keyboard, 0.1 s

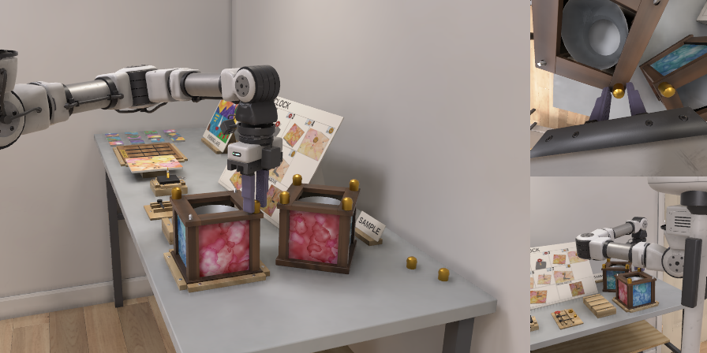R -14 354 995, -1 100 0, 58 0 81, 28. Base. Camera 504, 0 29 96, 100 -1 0

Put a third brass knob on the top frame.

> r12
